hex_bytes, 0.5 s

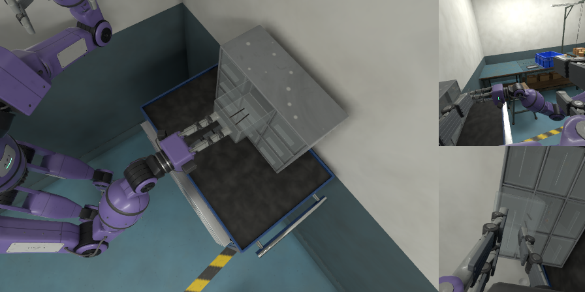R 35 638 291, 81 0 59, 0 100 0, 26. L -316 412 449, 48 7 -87, -87 -11 -49, 128. Camera 682, 6 94 35, 100 -6 0

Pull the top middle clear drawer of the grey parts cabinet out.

80280163B8008008004B7800800800800800800000
